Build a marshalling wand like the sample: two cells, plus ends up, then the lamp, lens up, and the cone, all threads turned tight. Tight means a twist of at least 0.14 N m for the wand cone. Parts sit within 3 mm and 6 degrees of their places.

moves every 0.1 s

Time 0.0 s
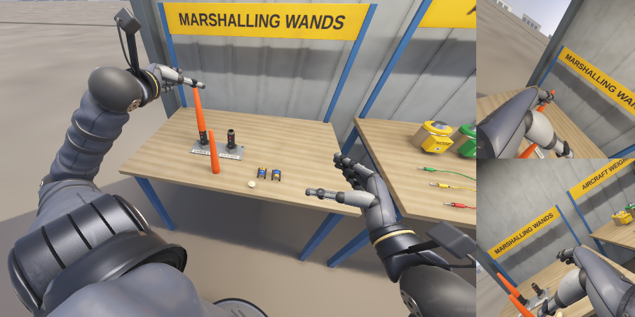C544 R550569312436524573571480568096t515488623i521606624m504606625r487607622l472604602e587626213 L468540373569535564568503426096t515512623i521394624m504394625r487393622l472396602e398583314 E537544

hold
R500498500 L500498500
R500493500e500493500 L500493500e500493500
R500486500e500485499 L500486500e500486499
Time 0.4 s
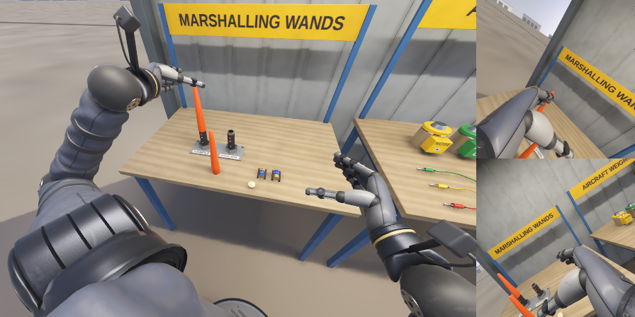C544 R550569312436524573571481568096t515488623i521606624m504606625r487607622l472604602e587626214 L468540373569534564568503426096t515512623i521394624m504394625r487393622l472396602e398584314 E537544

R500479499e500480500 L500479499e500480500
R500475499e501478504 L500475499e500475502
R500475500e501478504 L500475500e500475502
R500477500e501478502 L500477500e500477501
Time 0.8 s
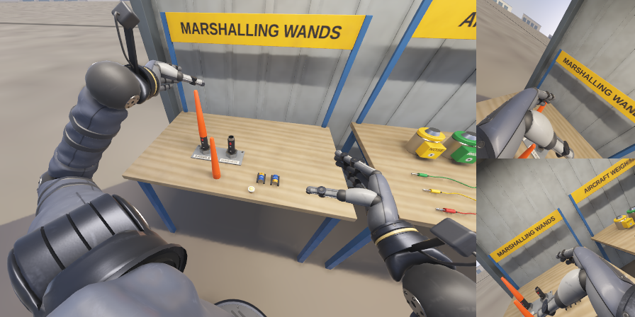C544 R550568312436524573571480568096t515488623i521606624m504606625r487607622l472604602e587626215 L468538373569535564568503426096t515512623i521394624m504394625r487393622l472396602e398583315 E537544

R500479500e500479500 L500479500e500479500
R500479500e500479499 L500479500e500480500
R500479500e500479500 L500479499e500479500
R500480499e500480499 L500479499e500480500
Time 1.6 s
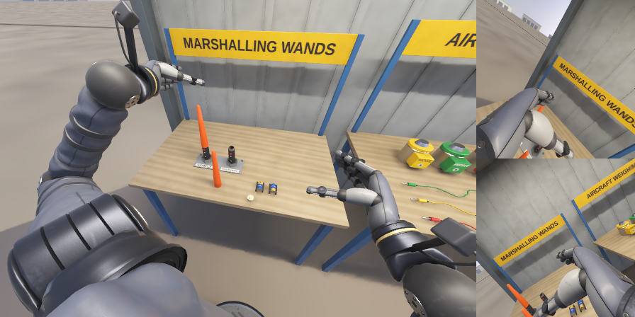C544 R550568312436524573571480568096t515488623i521606624m504606625r487607622l472604602e588626215 L468538373569535564568503426096t515512623i521394624m504394625r487393622l472396602e398583315 E537544

R500487500e498483493 L500487500e500487496
R500494500e498491494
L500499499
hold
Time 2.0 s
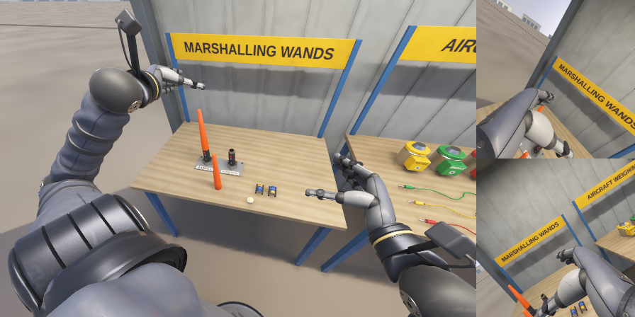C544 R550570312436524573571480568096t515488623i521606624m504606625r487607622l472604602e587626213 L468540373569535564568503426096t515512623i521394624m504394625r487393622l472396602e398584314 E537544

hold
hold
hold
B503500505
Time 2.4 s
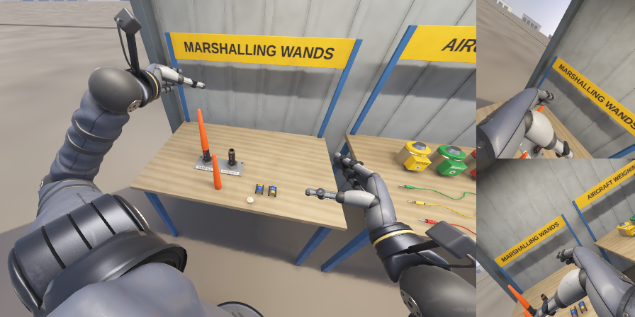C544 R550570312436524573571480568096t515488623i521606624m504606625r487607622l472604602e587626213 L468540373569535564568503426096t515512623i521394624m504394625r487393622l472396602e398583314 E537544

B510500515
B518500527
R501501504 L501501504 B526501538
B533501548
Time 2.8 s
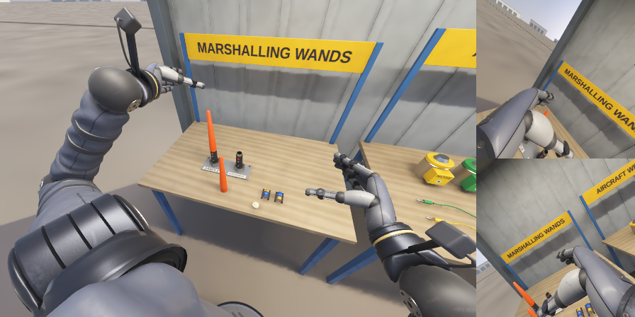C543 R550569312436524573571480568096t515488623i521606624m504606625r487607622l472604602e587626214 L468540373569534564568503426096t515512623i521394624m504394625r487393622l472396602e398583315 E537544

R500501503 L499501503 B539502557
B544503564
B548503570
R499500501 B551503573
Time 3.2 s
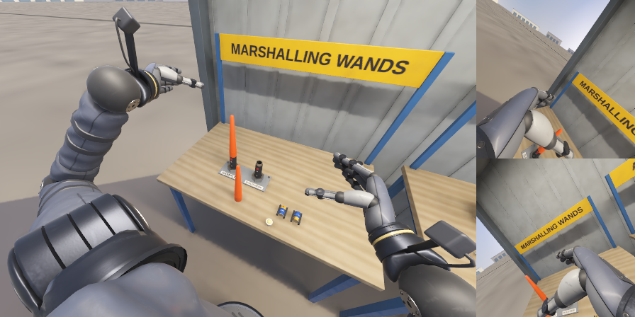C544 R550569312436524573571480568096t515488623i521606624m504606625r487607622l472604602e585626209 L467540373569534564568503426096t515512623i521394624m504394625r487393622l472396602e399584314 E537544

L500501501 B553504577
B554504579
B553504577
B551504574
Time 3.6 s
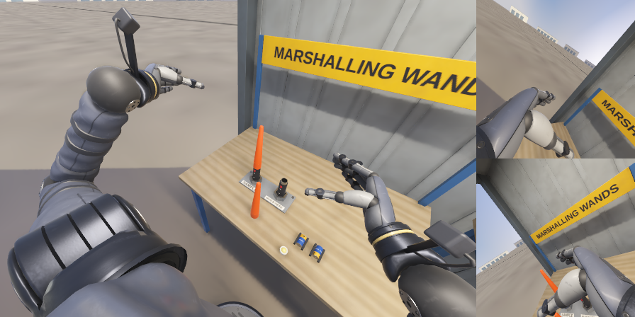C544 R550570312436524573571481568096t515488623i521606624m504606625r487607622l472604602e584626209 L467540373569535564568503426096t515512623i521394624m504394625r487393622l472396602e398584314 E537544

B549504571
B545503564
B540503556
L500499499 B534502549
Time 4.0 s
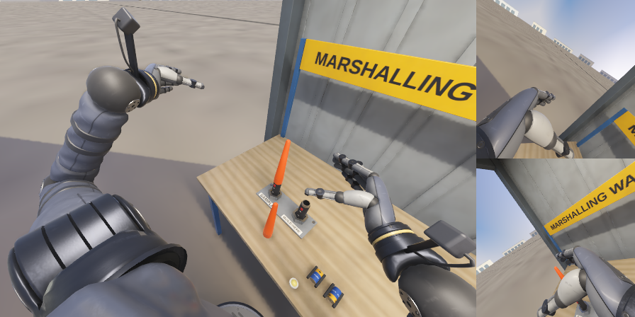C544 R550570312436524573571481568096t515488623i521606624m504606625r487607622l472604602e586626213 L467540373569535564567503426096t515512623i521394624m504394625r487393622l472396602e398584313 E537544

B528502539
L499499498 B520501528
B513501517
R500499497 L501499498 B505501508
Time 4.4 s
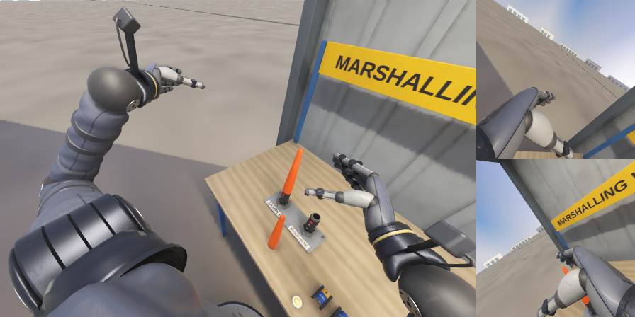C544 R550570312436524573571481568096t515488623i521606624m504606625r487607622l472604602e586626213 L467540373569535564568503426096t515512623i521394624m504394625r487393622l472396602e398584313 E537544

hold
R500499497
L499499498
hold
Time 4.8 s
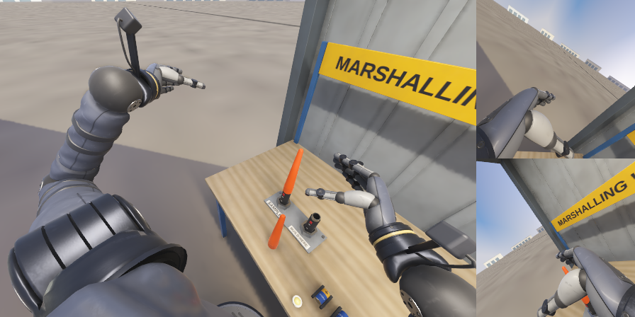C544 R550569312436524573571480568096t515488623i521606624m504606625r487607622l472604602e587626214 L468540373569534564568503426096t515512623i521394624m504394625r487393622l472396602e398583314 E537544

hold
hold
L500499499
hold
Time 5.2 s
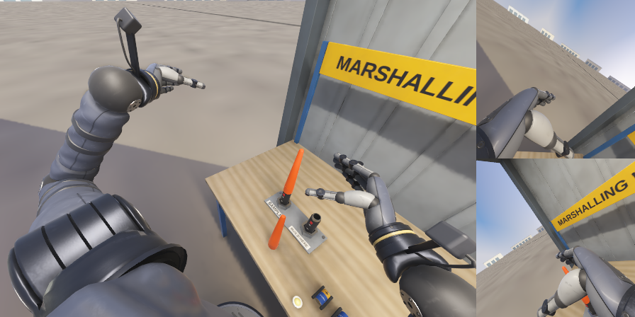C544 R550570312436524573571481568096t515488623i521606624m504606625r487607622l472604602e587626213 L468540373569535564568503426096t515512623i521394624m504394625r487393622l472396602e398583314 E537544

hold
B500500500 E498501
E482508
E453521
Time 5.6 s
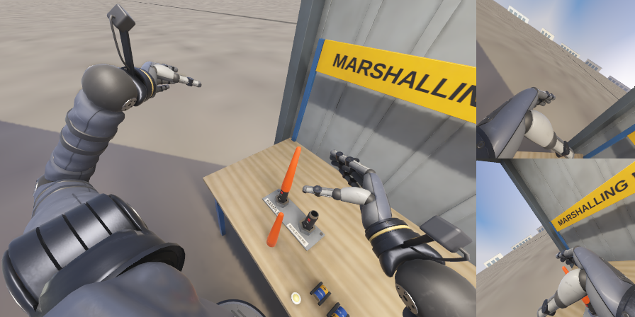C545 R547569314434524571568480571096t515488623i521606624m504606625r487607622l472604602e587625217 L462540372566535567570503429096t515512623i521394624m504394625r487393622l472396602e395583310 E535545

E419536
E391548
E377554
E380553
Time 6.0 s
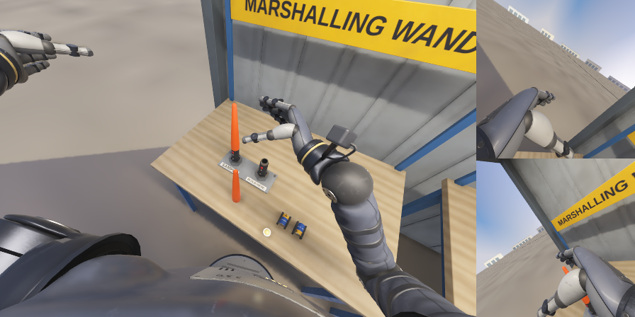C554 R512566327412524541537480591096t515488623i521606624m504606625r487607622l472604602e586622252 L412536349536534587592503460096t515512623i521394624m504394625r487393622l472396602e373580267 E513554

E399545
E433530
hold
hold
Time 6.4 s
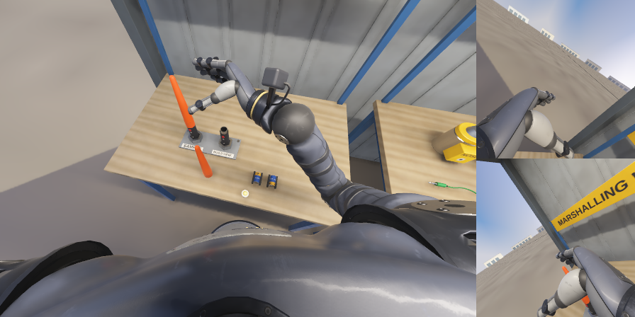C563 R479563327403524507503480598096t515488623i521606624m504606625r487607622l472604602e574620283 L377534313504535594600503495096t515512623i521394624m504394625r487393622l472396602e369577222 E492563

hold
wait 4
Rm500497500
Ri498500500m500480498r500487501l500497502
Ri496500500m500453483r500460494l502476507
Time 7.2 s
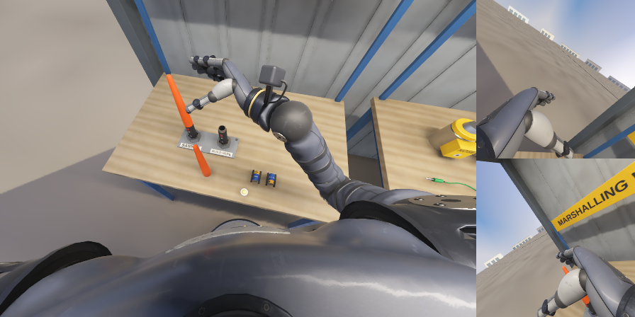C564 R478563327403524506502480598096t515488623i521606624m504604625r487606622l472604602e574620284 L376534312503535594600503496096t515512623i521394624m504394625r487393622l472396602e369577221 E492564

Ri495500500m502444459r502439468l506444494
Rm502460454r503449451l507439465
Ri498500500m502484467r502475452l504461454
Rr501495473l502490464
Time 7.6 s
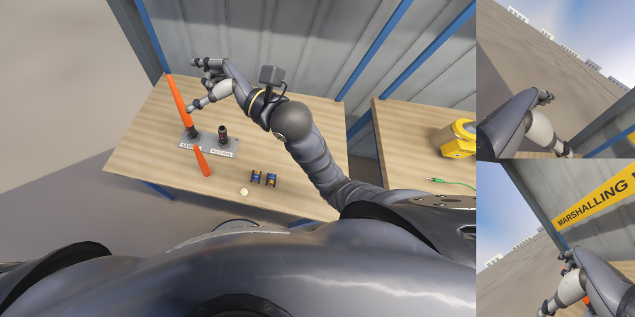C564 R478563327403524506502480598071t515488623i516604624m506544579r490540576l479538575e574620284 L376534312503535594600503496096t515512623i521394624m504394625r487393622l472396602e369577221 E492564

Rm500500496l500501488
Rt500501500i500498500l501501495
R504507500502497497500t500510501i500490501m500500499
R510516499504494493500t500513501i500488501
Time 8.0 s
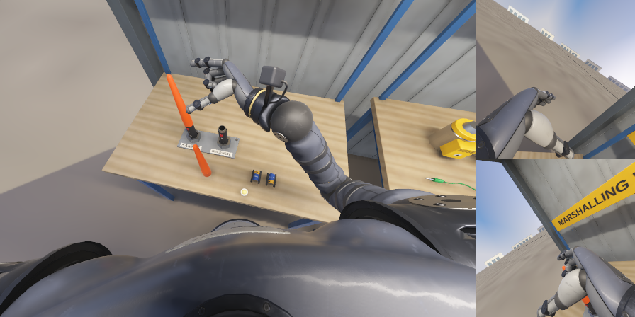C564 R478565327403526505500479598067t515491624i516601625m506544575r490540566l479539561e576619284 L376534312503534594600503496096t515512623i521394624m504394625r487393622l472396602e369577221 E492564

R518527499507490489500t500515501i500485501
R524536499509487486500t500513500i500486500
R527541499511485484500t500513500i500487500
R526543498511485484500t500513500i500488500
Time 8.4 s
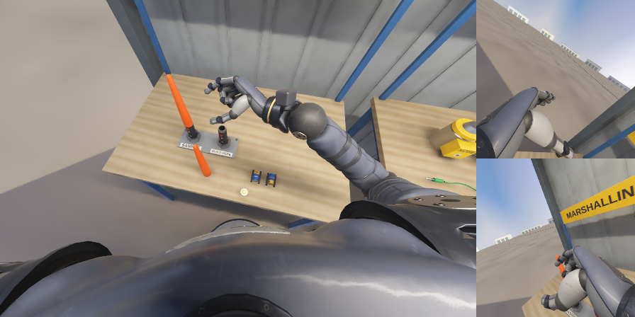C564 R487580326411545493477469592040t515508624i516583625m506544574r490540566l479539560e602607283 L376534312503534594600503496096t515512623i521394624m504394625r487393622l472396602e369577221 E492564

R526543499511486484500t500512500i500488500
R525543498512486484500t500510500i500489500
R526542497513486484500t500509500i500496500
R527542496513487484500t500502500i499497500
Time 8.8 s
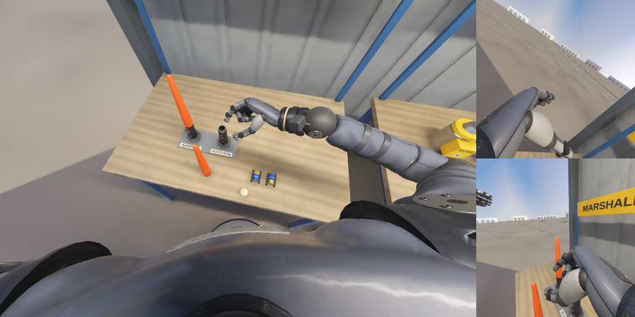C564 R499599325426566486451463579020t515521624i516570625m506544574r490540566l479539560e621587282 L376534312503534594600503496096t515512623i521394624m504394625r487393622l472396602e369577221 E492564

R527543496513488484500t500503500
R527543494513488484500t500504499i500494499l500500499
R526543493513489484500t499500500i500499500
R526543493513489483500t500505499i500494499
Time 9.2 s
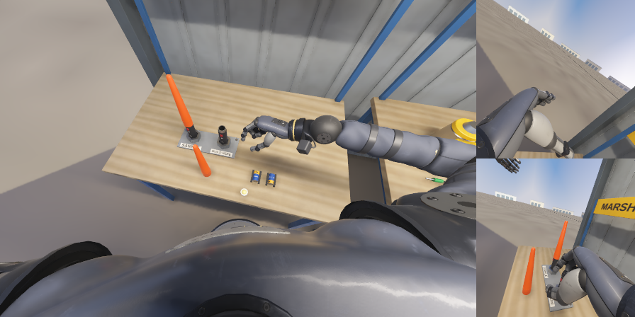C564 R510616323444582488432463563015t515525624i515568625m506544574r490540566l479539560e627576281 L376534312503534594600503496096t515512623i521394624m504394625r487393622l472396602e369577221 E492564

R526543492513489483500t500499500i500501500
R527542492513490484500
R527543491513491484500t500498501
R527543491514491483500
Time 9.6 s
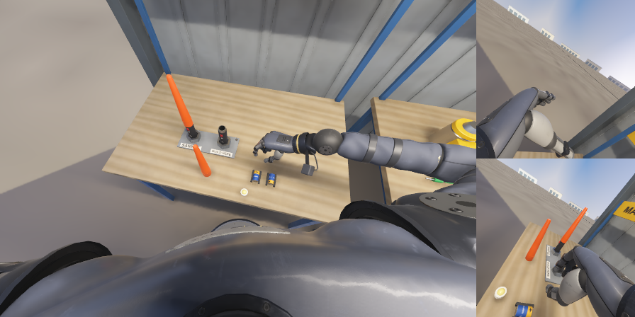C564 R524638319469595501414472543016t515524624i516568625m506544574r490540566l479539559e629574278 L376534312503535594600503496096t515512623i521394624m504394625r487393622l472396602e369577221 E492564

R527543490514492483500
R527543490513493483500
R524541490512494484500
R521538491511495485500
